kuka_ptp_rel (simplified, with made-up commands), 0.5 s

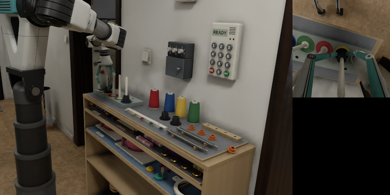R joints 73 -13 -91 59 68 -83 11, 599 216 61, 9 -2 -100, 46 89 2, 33, tips 0 -22 199, 21 12 199, -20 12 199. Torso joints 436. Base. Camera -459 -1007 477, 73 63 -28, 66 -75 3

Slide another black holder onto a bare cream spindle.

PTP_REL {A1 5.98, A2 1.80, A3 3.52, A4 5.79, A5 3.98, A6 -5.87, A7 2.26}
GRIP(62.7)
SET_thumb({thumb_x 0.0, thumb_y -15.5, thumb_z 0.2})
SET_index({index_x 11.3, index_y 6.0, index_z -0.1})
SET_middle({middle_x -12.7, middle_y 6.6, middle_z 0.1})
